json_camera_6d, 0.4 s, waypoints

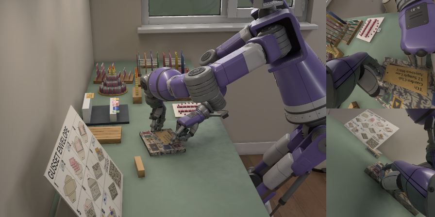R 76 139 1605, -30 94 19, -81 -14 -57, 0, tips 33 78 94, 29 112 120, 5 40 64, -10 38 59. L -30 78 1650, -19 96 19, -35 11 -93, 40, tips 15 -19 124, 23 -74 125, 6 -74 125, -10 -40 66. Base. Camera 730, -1 -93 -37
{"right": {"position": [0.076, 0.139, 1.605], "rotation": [0.503, 0.319, -0.803, -0.812, -0.145, -0.566], "gripper": 0.000, "thumb": [0.033, 0.078, 0.094], "index": [0.029, 0.112, 0.120], "middle": [0.005, 0.040, 0.064], "ring": [-0.010, 0.038, 0.059]}, "left": {"position": [-0.030, 0.078, 1.650], "rotation": [0.916, 0.247, -0.315, -0.349, 0.110, -0.930], "gripper": 0.040, "thumb": [0.015, -0.019, 0.124], "index": [0.023, -0.074, 0.125], "middle": [0.006, -0.074, 0.125], "ring": [-0.010, -0.040, 0.066]}, "base": [0.000, 0.000, 0.000]}

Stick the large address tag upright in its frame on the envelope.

{"right": {"position": [0.075, 0.144, 1.608], "rotation": [0.503, 0.322, -0.802, -0.815, -0.133, -0.564], "gripper": 0.000, "thumb": [0.033, 0.078, 0.095], "index": [0.030, 0.108, 0.122], "middle": [0.005, 0.040, 0.064], "ring": [-0.010, 0.038, 0.059]}, "left": {"position": [-0.030, 0.080, 1.651], "rotation": [0.916, 0.246, -0.315, -0.350, 0.111, -0.930], "gripper": 0.040, "thumb": [0.015, -0.020, 0.124], "index": [0.023, -0.074, 0.125], "middle": [0.007, -0.075, 0.126], "ring": [-0.010, -0.041, 0.066]}, "base": [0.000, 0.000, 0.000]}
